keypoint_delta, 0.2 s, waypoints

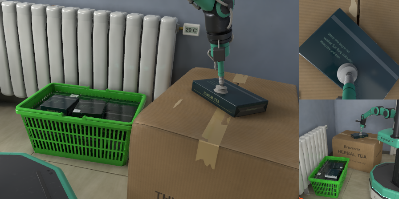R 252 305 791, 25 96 14, 93 -20 -30, 0. Camera 758, 3 40 92, 100 -7 0

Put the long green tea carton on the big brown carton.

R499500500502499500502498500
